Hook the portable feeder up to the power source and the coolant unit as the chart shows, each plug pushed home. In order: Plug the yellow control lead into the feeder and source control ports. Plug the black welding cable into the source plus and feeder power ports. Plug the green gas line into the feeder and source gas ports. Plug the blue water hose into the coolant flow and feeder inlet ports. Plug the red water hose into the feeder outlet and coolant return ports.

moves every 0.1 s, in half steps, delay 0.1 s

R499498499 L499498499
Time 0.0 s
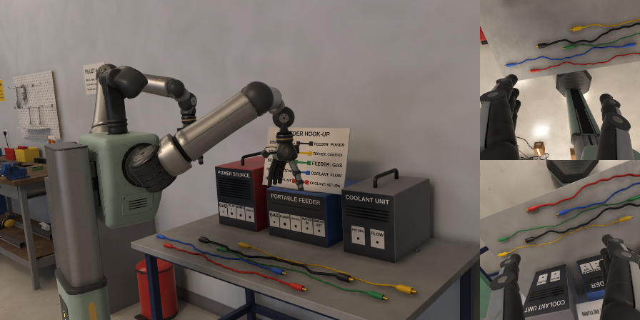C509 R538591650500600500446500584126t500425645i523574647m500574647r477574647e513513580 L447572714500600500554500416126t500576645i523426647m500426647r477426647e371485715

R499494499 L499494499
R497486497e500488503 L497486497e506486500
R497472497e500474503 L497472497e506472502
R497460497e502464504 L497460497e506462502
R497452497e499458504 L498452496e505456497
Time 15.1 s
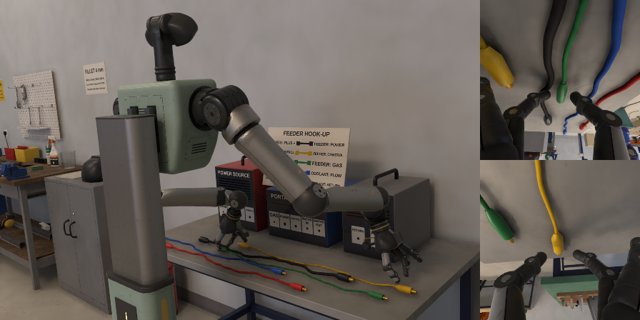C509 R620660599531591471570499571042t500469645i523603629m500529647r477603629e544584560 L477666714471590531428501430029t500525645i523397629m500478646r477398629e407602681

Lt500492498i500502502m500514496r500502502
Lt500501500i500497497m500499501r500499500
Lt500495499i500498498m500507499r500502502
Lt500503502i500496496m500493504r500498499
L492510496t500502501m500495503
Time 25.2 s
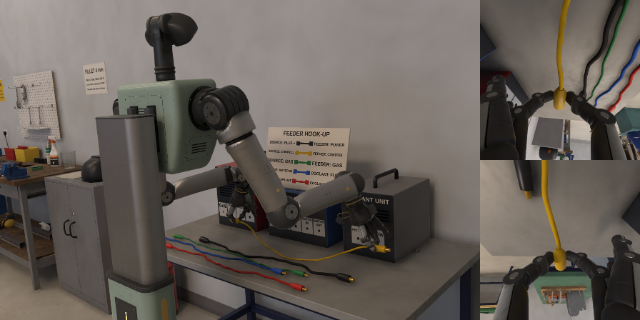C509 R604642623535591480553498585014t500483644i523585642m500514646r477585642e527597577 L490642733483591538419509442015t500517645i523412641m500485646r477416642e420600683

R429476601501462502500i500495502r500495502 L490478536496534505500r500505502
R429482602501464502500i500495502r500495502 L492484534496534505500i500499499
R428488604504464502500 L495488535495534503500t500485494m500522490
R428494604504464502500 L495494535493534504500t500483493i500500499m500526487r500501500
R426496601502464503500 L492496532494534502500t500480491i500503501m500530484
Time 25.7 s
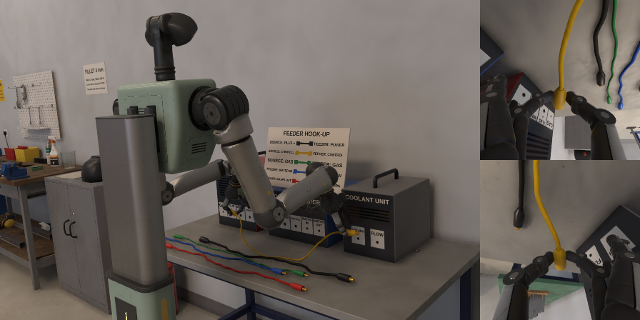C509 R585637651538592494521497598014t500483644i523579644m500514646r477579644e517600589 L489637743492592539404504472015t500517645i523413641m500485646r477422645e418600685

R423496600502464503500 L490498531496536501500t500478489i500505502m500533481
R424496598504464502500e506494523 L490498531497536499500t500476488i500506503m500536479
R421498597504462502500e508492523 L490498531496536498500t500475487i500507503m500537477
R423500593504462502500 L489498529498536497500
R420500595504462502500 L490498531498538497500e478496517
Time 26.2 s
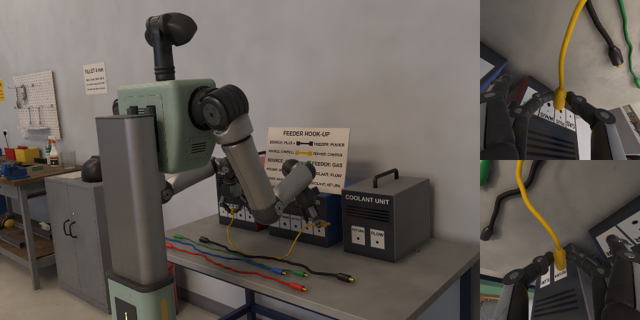C509 R564637679536593509486496599014t500483644i523579644m500514646r477579644e516599597 L487637752504593537400503505014t500516644i523420644m500485646r477423645e417599688

R421500597504462502500 L492500534498538497500e479496519
R422502599505462504500 L495504532498538497500t500477489i500501501m500535480e483490528
R425514597503460505500 L503514529498542497500t500483493i500502501m500527487r500502501e472480551
R435530590502458503500 L511526524498544497500t500488495i500503501m500520491e461472563
R457540568504458502500 L518538517498542497500i500501501r500501501e462472557
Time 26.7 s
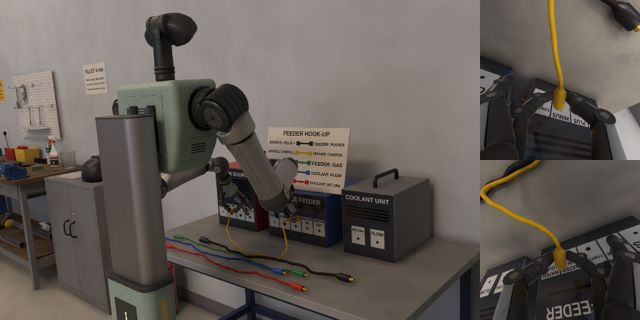C509 R543639706528593523452493587014t500483644i523579644m500514646r477579644e523592609 L487640760519593531409505542014t500516644i523423645m500485646r477423645e410597695

R478546546505460504500 L521544510498540497500t500485494i500499500m500524489e474476547
R494546526505468504500 L517544503499532498500t500482492m500528486r500499500
R501542512505476504500 L513540501499524498500t500479491m500531483
R504534502502486503500 L507534500499514498500t500477489m500534480
R504524499501494502500 L502526499t500475487m500538477
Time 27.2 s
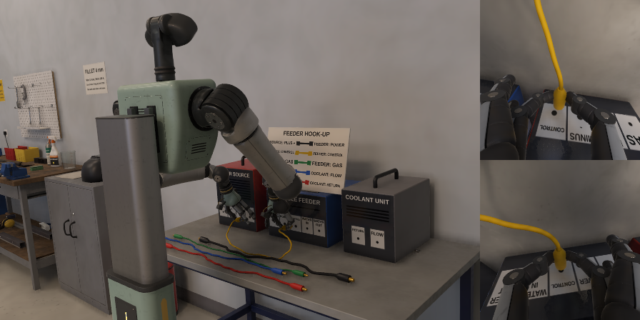C509 R539652716518593532428491569014t500483644i523579644m500514646r477579644e534584614 L492652763528593522426507567014t500516644i523423646m500485646r477423646e404592706

R502512499 L501512497t500477489m500535480
R501502497 Lt500483493i500501500m500527487r500502500
Lt500489496i500502501m500518492r500502501
Li500501500r500501500
Li500499500r500499500
L499498498500502500500m500519492
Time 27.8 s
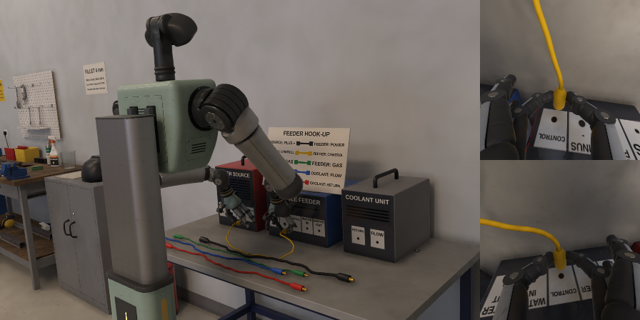C509 R539655717518593532427490568014t500483644i523579644m500514646r477579644e535584614 L492655763529593521427507568015t500517645i523424646m500485646r477424646e403591706

hold
R501498494
hold
hold
hold
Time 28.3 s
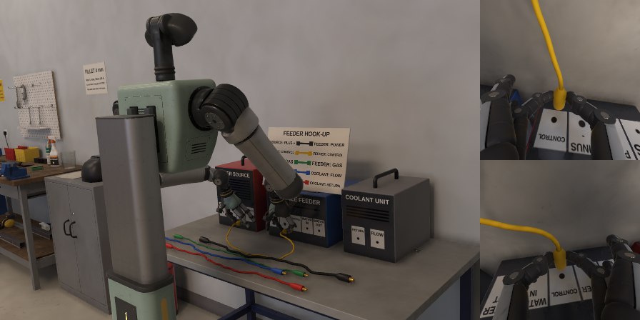C509 R539655716517593532427490568014t500483644i523579644m500514646r477579644e535584613 L492655763529593521427507568015t500517645i523423646m500485646r477423646e403591706

R502498499502500499500 L502496499502500499500
R504498502505502497500 L504492499505502497500
R504496502507502496500 L506490501507502496500
R504494502506502494500 L506492501506502494500
R504496502506500494500 L507492500506502494500
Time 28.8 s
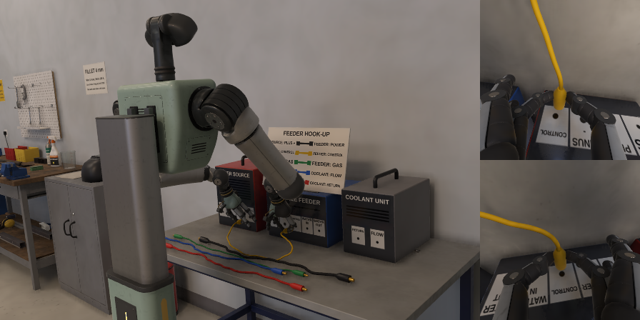C509 R540654717520592535428490568014t500483644i523579644m500514646r477579644e536584612 L493654764532592524428507569015t500517645i523423646m500485646r477423646e401591706

R505496504505500497500 L508492502505504497500
R505498504503500498500 L508492504505502497500
R507498503505502497500 L508492504504502495500
R507498503 L507494503502502496500
R505496504 L508494504
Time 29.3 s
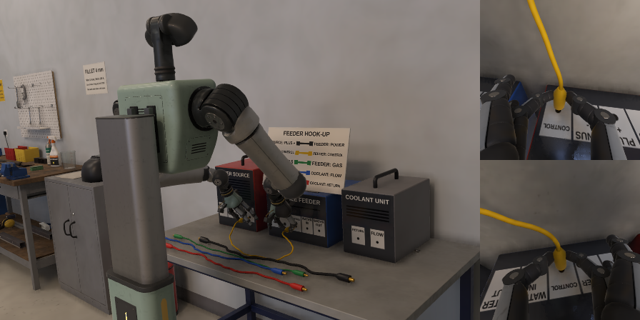C509 R542654719524589538428490568014t500483644i523579644m500514646r477579644e537583612 L495652765536590526430507571015t500517645i523423646m500485646r477423646e399591707

R507496507502500499500 L508496504502500499500
R509498506 L508498504
R509498506 L506498506
R506496506 L507496507
R509496506 L509496506
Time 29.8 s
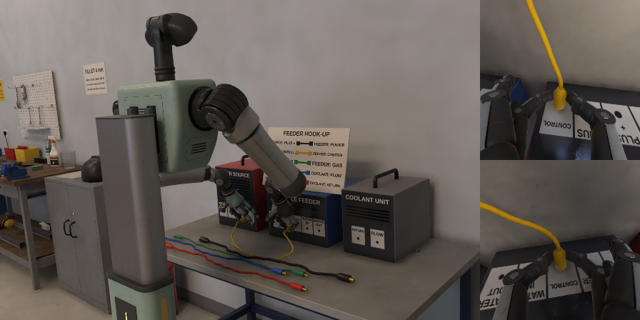C509 R544654721524589539428490568013t500483644i523579644m500514646r477579644e538582613 L497652767536589527430507571015t500517645i523423646m500485646r477423646e401590708

R510498508 L510496508t500486494i500499499m500523489r500499499
R511498509 L511496509t500483493m500527487
R511498509 L511498509t500481491m500530484
R511496509 L511496509t500478490m500533481
R512496511 L515494512t500476488m500536478
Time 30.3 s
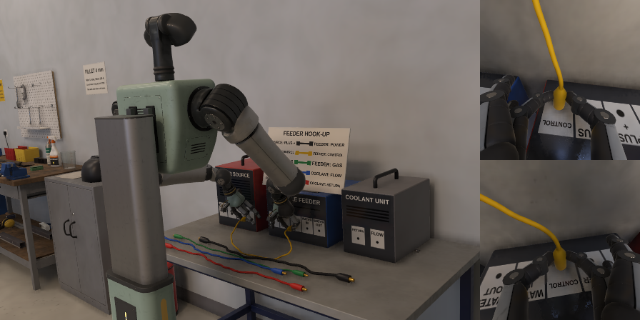C509 R545654722524589538427490568013t500483644i523579644m500514646r477579644e537581615 L498652769536589527430507571014t500516644i523422645m500485646r477423645e403590709

R516496513 L516494513t500475488m500538477
R518496517 L517496515
R518496517 L518498517
L515496512
R513496513 Lt500475487m500537478
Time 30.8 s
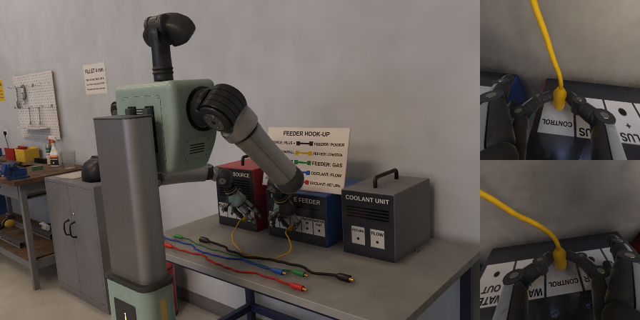C509 R546654723524589538427490568013t500483643i523579644m500514646r477579644e537580617 L499652770536590527430507571013t500516644i523422645m500485646r477422645e406589710

hold
hold
R506498506t500517493i500499500m500472486r500499500 L508496504502500499500t500482492m500527487
R502498499t500505498i500499500m500491497r500499500 L502496499t500495498m500509497
R501498497t500499500i500501500m500500501r500501500 L501496497t500501500m500501500
R501498497500500500500i500501500m500501500r500501500 Lm500499500
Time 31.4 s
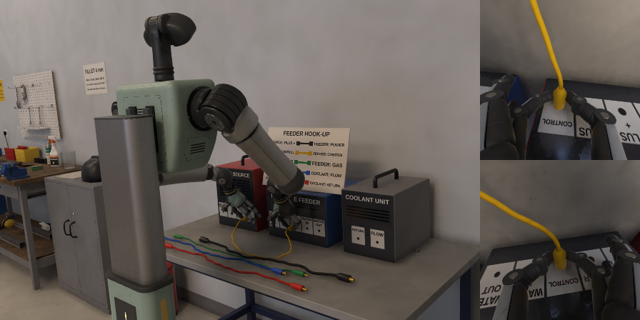C509 R546654723524589539428490568015t500482644i523578645m500515646r477578645e537581616 L499652770536589527430507571015t500517644i523422645m500484646r477422645e405589710

Lt500501500
R501494497t500499500m500500499 L501494497
R496478491500504500500t500497500m500502499 L496480493500496500500t500503500m500498500
R493462483500508500500t500491500i500509495m500508499r500509496 L491464487500492500500t500508500i500491495m500493500r500491495
R493456471500520500500t500488501i500514492m500513500r500514492 L487458480499482503500t500511500i500486492m500488500r500483491
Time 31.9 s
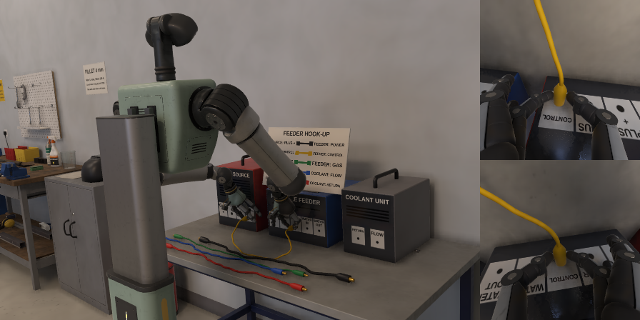C509 R545651723525589538429490570020t500480644i523579644m500518646r477579644e538581615 L499650770536589528429507570020t500520645i523422645m500482646r477422645e404589710

R495458460498532501500i500514492m500510501r500514492 L482460476499472503500t500510500i500486492m500490500
R498462443496542501500t500495501i500512492r500512491 L472462473501462502500i500488492m500494500r500488492
R503468426496548501500i500510493r500511492 L465466470501458502500i500490493r500490492
R509476407497550499500i500508493 L460474466499456503500i500492494
R519484393497550499500i500505496r500505496 L456482464499456503500i500494496r500494495
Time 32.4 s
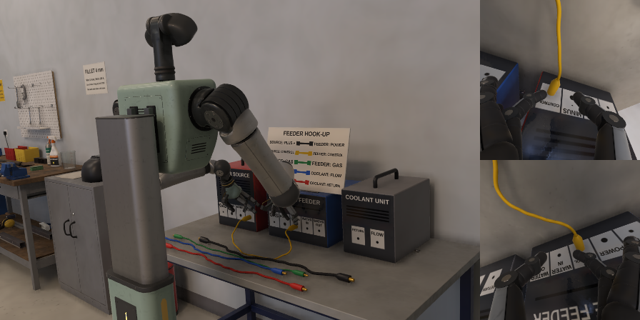C509 R545641708535590526457491590041t500470645i523599633m500529647r477599632e531589608 L491640763525590537411506545042t500530645i523403633m500471646r477402633e402594702

R528492384496548501500i500503497r500502498 L453488462501454504500i500496497
R532498384496544501500 L451494463501454504500
R537504383496542501500 L449500464499456503500i500499499
R540508384494540499500 L446504467499456503500
R540512388496540501500 L445510469501456504500
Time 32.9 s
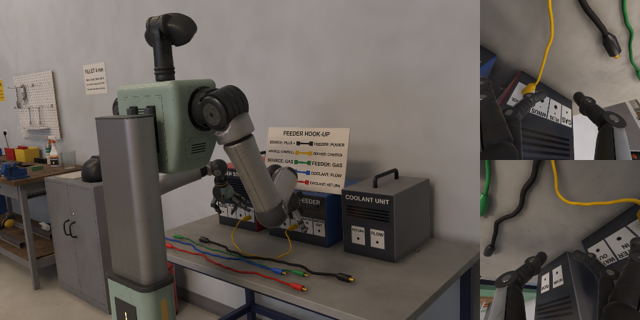C509 R554640677541591507498493600041t500470645i523602629m500529647r477602629e519599590 L478639754506591542400505504042t500531645i523398629m500471646r477398629e399600689

R541514390497538499500 L447514471502456503500
R544516390497538499500 L449518472501456502500
R549520390496540501500 L452522475499454503500
R549526394496540501500 L457528479499456503500
R550530399496542501500 L459532482501456504500
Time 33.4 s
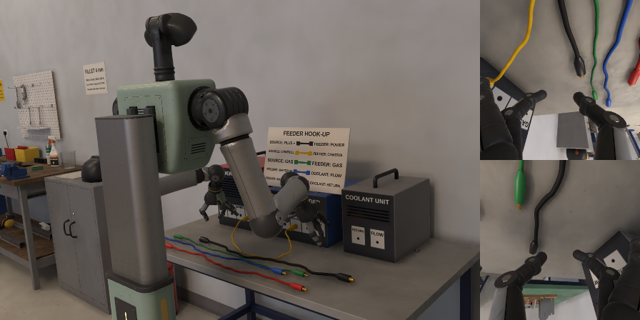C509 R567645647539591490534496594041t500470645i523603629m500529647r477602629e515602572 L464644747487591540408503462042t500531645i523397629m500471646r477398629e392601685

R544530412497540499500 L468530485499460503500
R533530432497536499500 L477528491501466502500
R523530453497530499500 L486524493501472502500
R516526470497524499500 L491522497500478500500
R508522483499516498500 L494520499500486500500
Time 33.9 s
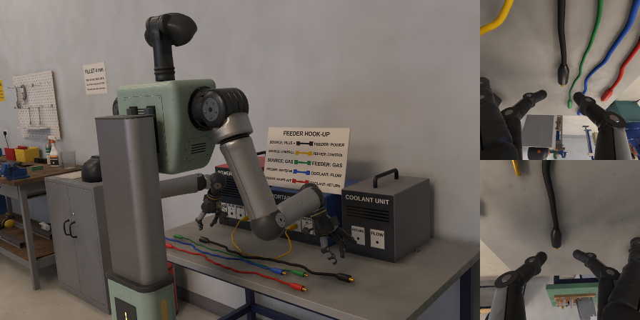C509 R577654628533591475563498578041t500470645i523603629m500529647r477602629e515600564 L457652744473590533425501434042t500531645i523397629m500471646r477398629e391600686

R503518491500510500500 L496518498500492500500
R501510494 L496510498
R499502498500502500500
L497498499500500500500
L499498498
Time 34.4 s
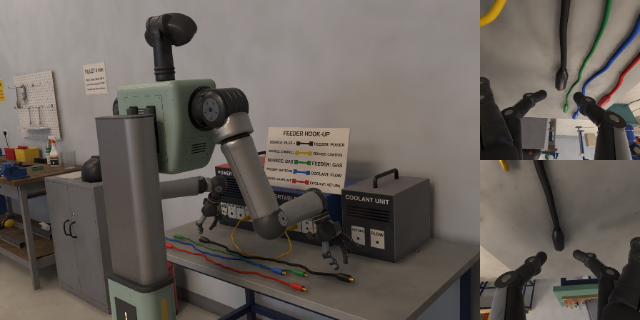C509 R578657626531591472568499573041t500470645i523603629m500529647r477602629e517600564 L456656744471591531429501430042t500531645i523397629m500471646r477398629e392600686

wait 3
R498498501 L501498497
hold
R497500499
hold
hold
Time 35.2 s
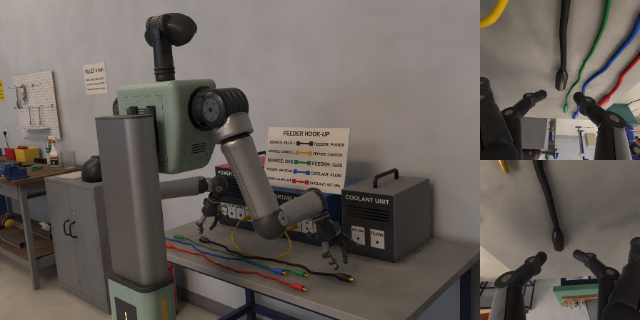C509 R578657626531591472568499573041t500470645i523603629m500529647r477602629e517600564 L457655744471591531429501430042t500531645i523397629m500471646r477398629e392600686

R499508498t500504500m500496500 L496508501t500497500m500503500
R499518496t500506499i500499501m500491498r500499501 L494520502500502500500m500504500
R499530496499500498500t500501500i500500501m500498500r500501500 L494532502500504500500t500489497i500504503m500517495r500504503
R501538497t500503499m500495499r500500501 L497540502t500498500i500501500m500501500r500499500
R499536498t500500501m500502500r500500499 L497538502500502500500t500495499i500501500m500506499r500500501
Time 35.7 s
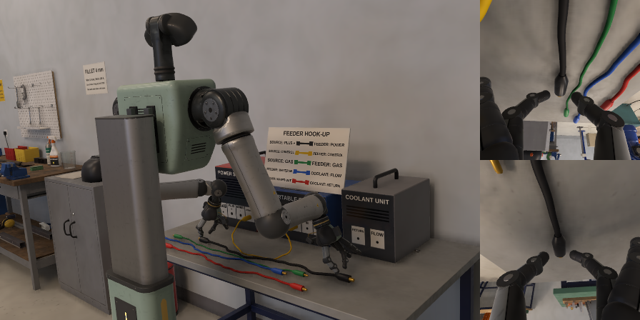C509 R578663626532590472568499573033t500473645i523603629m500524646r477603629e519599564 L456661744471591531427501431028t500525644i523399631m500480644r477399631e391600687

R499526498m500501500r500499500 L497528499t500502501i500497498m500494502r500498498
R497518499i500502498r500501499 L498520497t500502501i500499500
R499512498r500501500 L499514498i500499499r500499499
R499504498 Lm500498501r500496496
Rt500500499 L497500499r500496496
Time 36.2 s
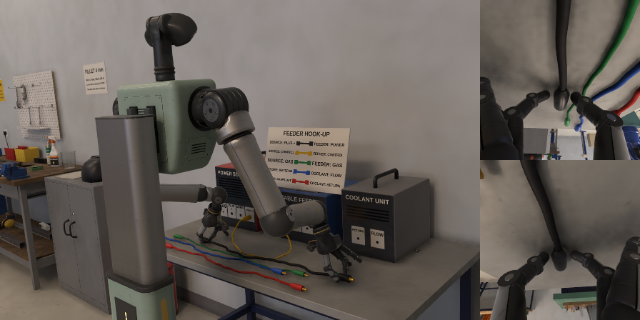C509 R578669626532590472568499573034t500473646i523601631m500524646r477603628e522598563 L456668745471590531427501432033t500526645i523398630m500476646r477400632e391599690

hold
Lr500496496
Rt500502500i500502498m500499501 Lt500499500m500502500r500497497
R500500500t500505500m500496500 L499500496t500496500m500505500
Lm500505500
R500500500t500505500i500502498m500495500 Lt500496500m500505500r500497497
Rt500505500m500495500 Lt500496500m500505500
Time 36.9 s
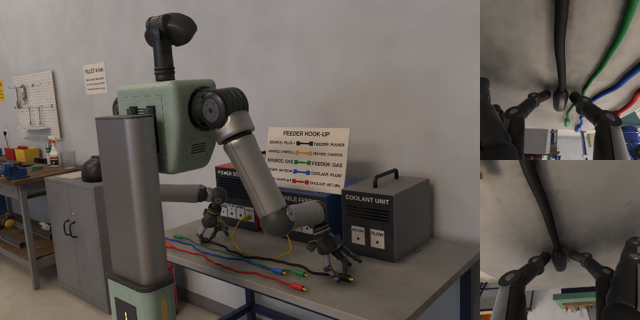C509 R578669626532591472568499573028t500476645i523601631m500522646r477603629e522598563 L456668744472591531427501432028t500524645i523398629m500479647r477401632e391599690

Lt500496500m500505500
Rt500505500m500495500 Lt500496500m500505500
Rt500505498i500502498m500492497 Lt500496499i500500501m500508497r500497497
Rt500515494i500499500m500477490r500497502 Lt500486494i500502502m500523489r500499499
Rt500524489i500497503m500465480r500494505 L499500498t500477489i500506505m500535480r500502502
